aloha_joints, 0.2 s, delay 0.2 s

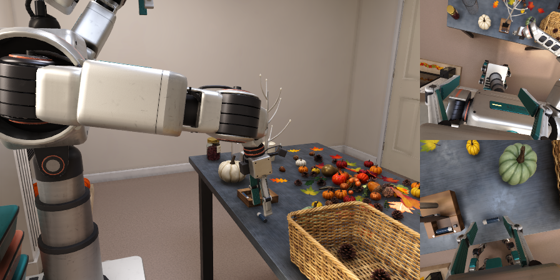R joints 82 14 -103 77 -128 83 -136, 618 -69 53, 17 0 -99, 0 -100 0, 70. L joints 148 28 -87 92 -96 150 -164, 310 145 652, 0 0 -100, 0 -100 0, 144. Torso joints 306. Camera 183 -908 528, 29 92 -27, 95 -30 -1
[2.584, 0.491, -1.514, 1.604, -1.679, 2.622, -2.859, 1.00, 1.428, 0.240, -1.794, 1.339, -2.241, 1.443, -2.373, 0.49, 0.306]

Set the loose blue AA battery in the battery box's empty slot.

[2.584, 0.492, -1.514, 1.605, -1.679, 2.622, -2.859, 1.00, 1.386, 0.217, -1.806, 1.280, -2.252, 1.400, -2.374, 0.49, 0.306]
